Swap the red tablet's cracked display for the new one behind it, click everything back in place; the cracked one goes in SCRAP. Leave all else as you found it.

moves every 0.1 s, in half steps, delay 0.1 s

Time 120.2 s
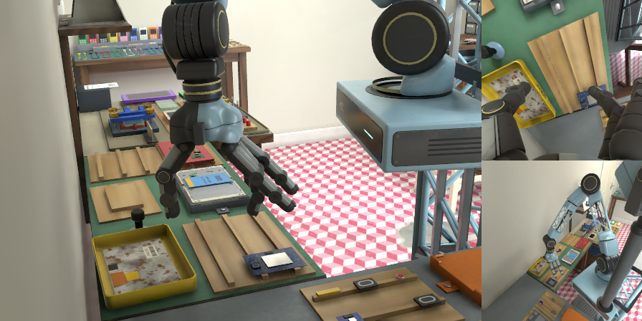C520 R488592452505600499599495490108t500429676i530625657m500560678r470621660e505434525

R563498460499468504500t500509500m500488500
R563498460499468504500t500509500m500488496
R561500460499468504500t500509500m500489491e501496462
R554510466501470502500t500509500m500489486
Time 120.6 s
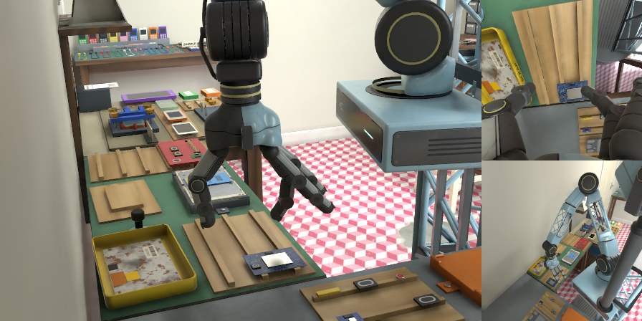C520 R501591444501600500599499514084t500439676i530625657m500545676r470621660e507432516

R544522472501476502500t500509500m500490486
R528532483500486500500t500509499m500491490
R512536492498494501500t500510495m500497495
R502532499t500511490m500497499
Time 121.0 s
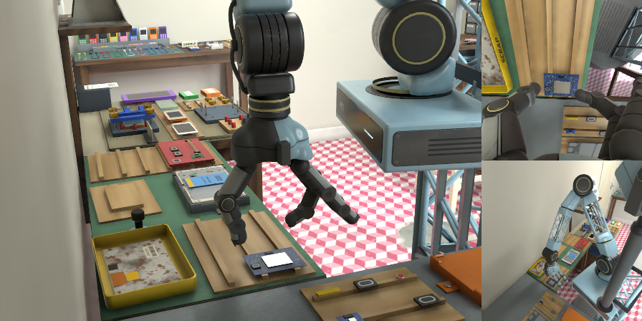C520 R509596439500600500596500528061t500449676i530625657m500532661r470621660e504433508

R500524500500500500500t500511486
R500514500t500511486
Rt500509492m500499500
Rt500505501i500497503m500489496r500502498
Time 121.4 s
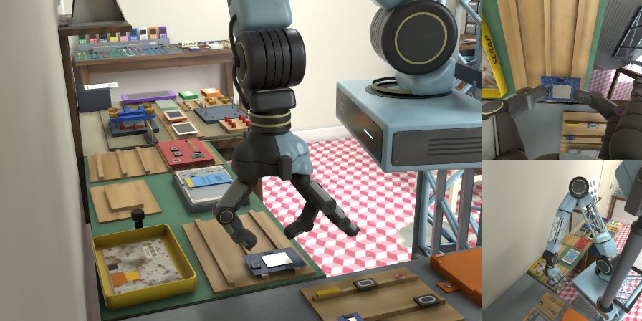C520 R509601439500600500596500528044t500463661i530625657m500531660r470621660e501436503

Rt500495504i500500501m500500499r500504496
Rt500498498m500502500r500504496
Rt500501496i500501499
Rt500502497m500501501
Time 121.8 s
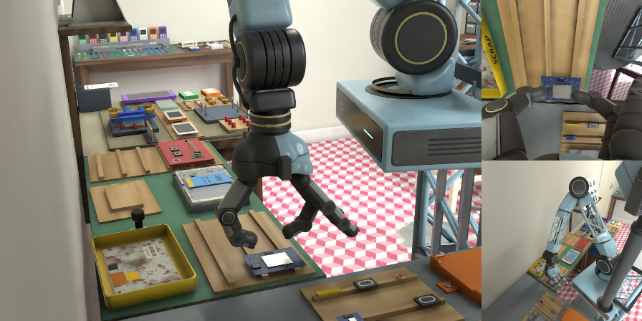C520 R509601439500600500596500528042t500464660i530624658m500529659r470620661e501436503

Rt500508497i500499501m500486495r500502498
Rt500499499i500502498m500501500r500505496
Rt500501500i500502498m500503501
Rr500505496
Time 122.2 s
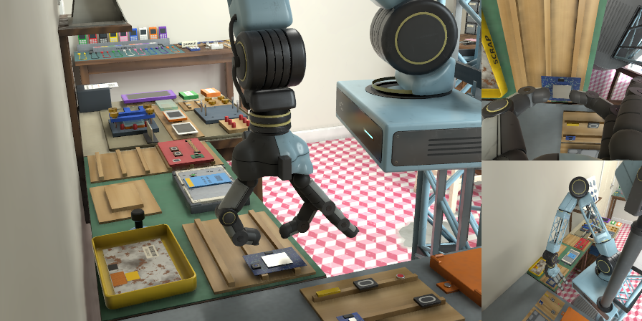C520 R509601439500600500596500528034t500468657i530623659m500525658r470620661e501436503

R502508499i500503497r500504496
R505516496r500502498
R505520494
R503518497
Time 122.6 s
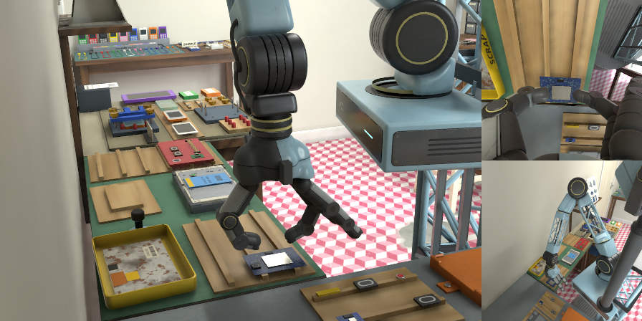C520 R509603438500600500596500528040t500467658i530622659m500530660r470624657e500437502

R502516499500502500500
R500516500
R500512500
R498510501
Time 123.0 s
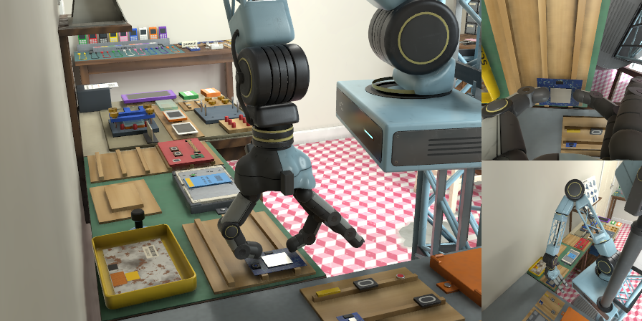C520 R510607438500600500596500527040t500467658i530622659m500530660r470625657e498439498

R500508500
R500506500
hold
R500502500
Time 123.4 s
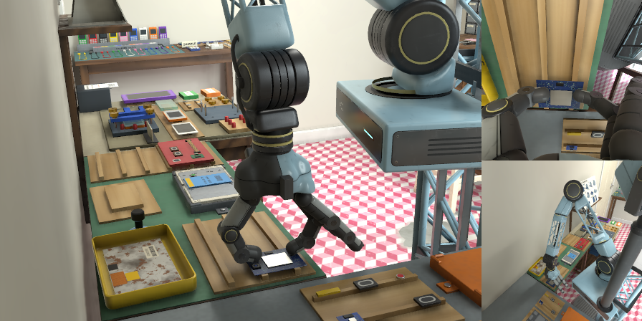C520 R509608438500600500596500527040t500467658i530622659m500530660r470625657e497440497

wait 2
Rt500503500i500502498m500498501
Rt500504499i500501499m500495499r500498502
Rt500508497i500498502m500489496r500493506
Rt500510496i500494505m500485494
Ri500492506r500492506
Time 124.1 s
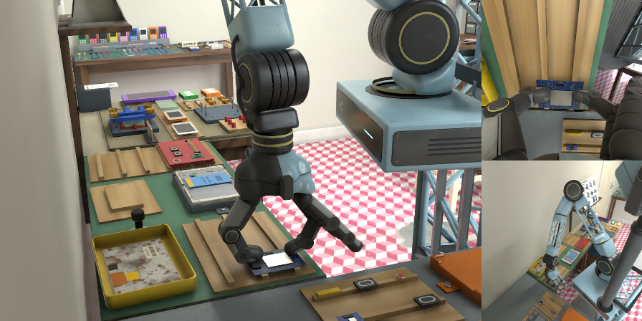C520 R509608438500600500596500527033t500470657i530621661m500526659r470623659e497440497

Ri500491507m500489496r500492506
Rt500507498i500493505m500490497r500492506
Rt500505499i500493505m500493498r500492505
Rt500503499i500496503m500495499r500492505
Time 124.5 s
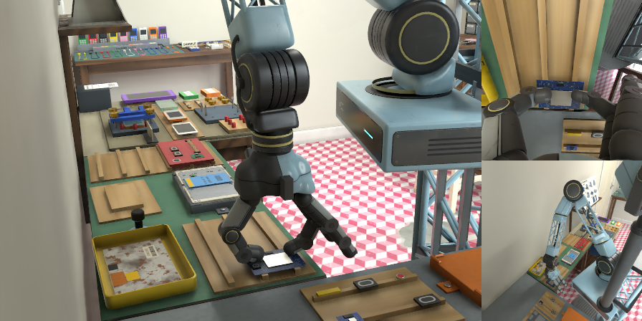C520 R509608438500600500596500527032t500471657i530612668m500526659r470613666e497440497

Rt500505498i500499501m500492497r500492505
Rt500509496i500501499m500487494r500492505
R500500500i500501499m500486494r500493504
R500494500t500510496m500485494
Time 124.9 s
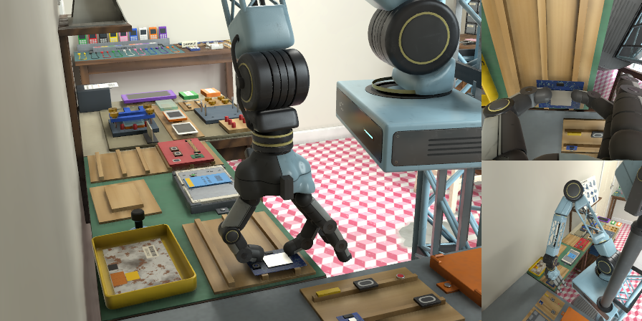C520 R509608438500600500596500527032t500471658i530608670m500526659r470604672e497440497

R500488500i500497502r500497501
R501484502i500495503r500497501
R501480502r500497501
R500478500r500497501
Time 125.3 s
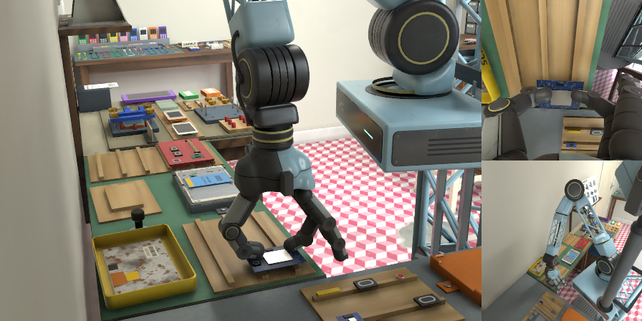C520 R509606438500600500596500527032t500471658i530607671m500526660r470598675e498439498

R500482500i500497501
R500490500
Ri500497501
Ri500495502
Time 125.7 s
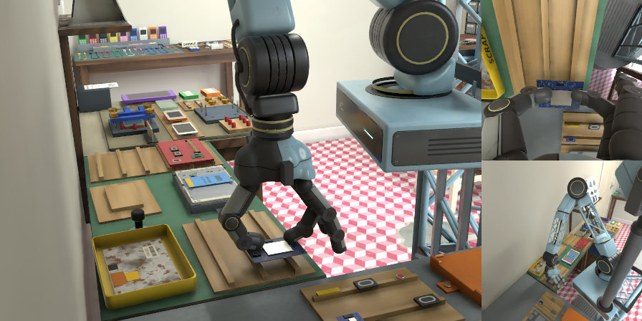C520 R509602438500600500596500527032t500471658i530602673m500526660r470595676e500437501

hold
R498486507i500495502
R492462521
R482454550
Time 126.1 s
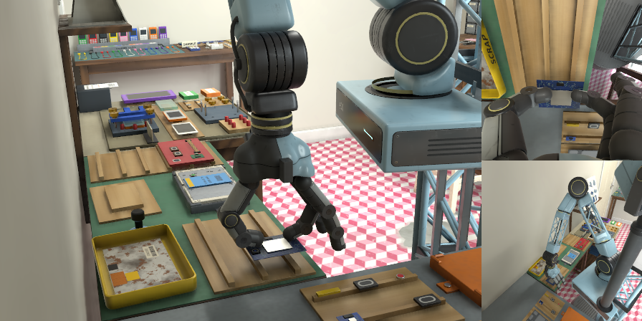C520 R509601439500600500596500527032t500471658i530596675m500526660r470595676e501436502

R470472578e544468574
R463492597e545472564
R461498602e540478563
R461500604e543478552
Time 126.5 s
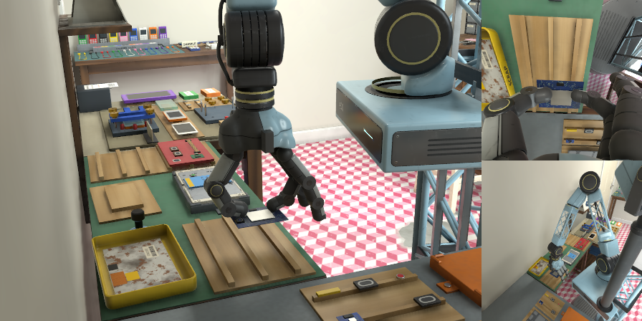C520 R503595455500600500596500527032t500471658i530595676m500526660r470595676e510429516

R459500605e545478538
R460500602e539484544
R462498602
R461500604
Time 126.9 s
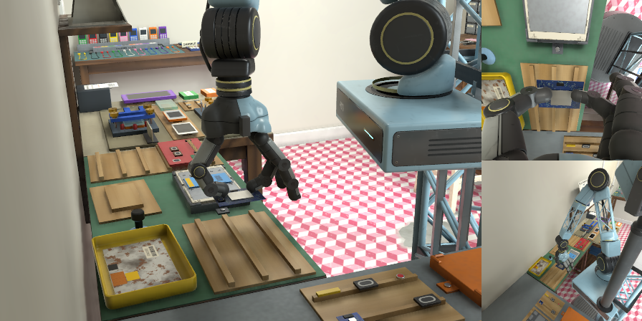C520 R495595476500600499596500528032t500471658i530595676m500526660r470595676e518425527

R459500605
R460504600503498501500
R466516588
R475530567
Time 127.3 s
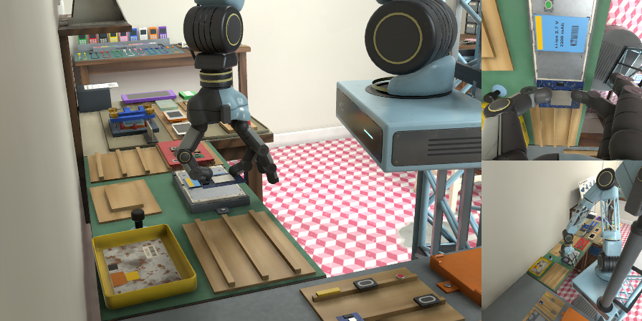C520 R487596498500600499596500528032t500471658i530595676m500526660r470595676e523426542

R484540536
R493538513
R499524498
hold
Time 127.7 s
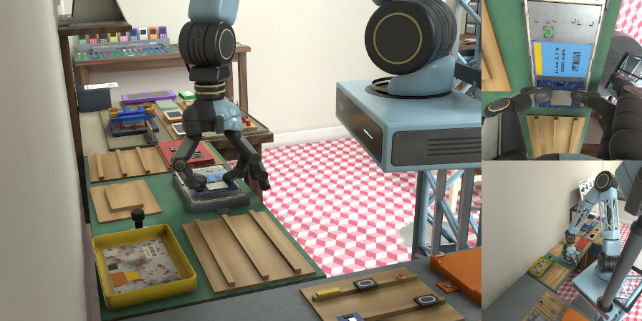C520 R484604505500600500596500528032t500471658i530595676m500526660r470595676e518431546

R501500497500500500500
hold
hold
hold
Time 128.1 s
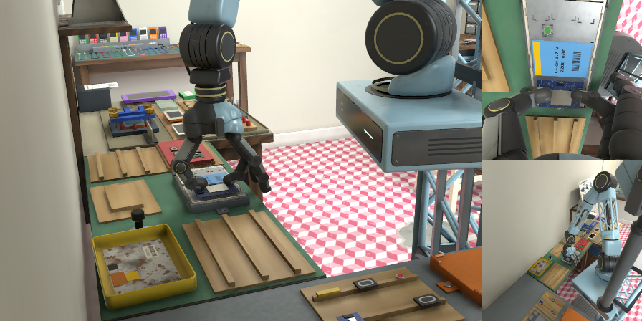C520 R484604504500600500596500528032t500471658i530595676m500526660r470595676e517431546

hold
R499504503
R499510503
R500512500
R500510500
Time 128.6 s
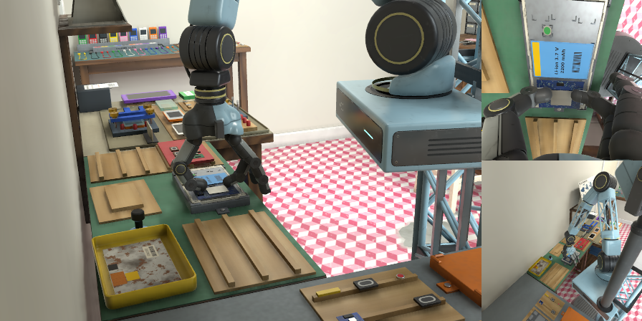C520 R484605505500600500596500528032t500471658i530595676m500526660r470595676e516432546

R500514500
R500522500
R500528500
R500532500
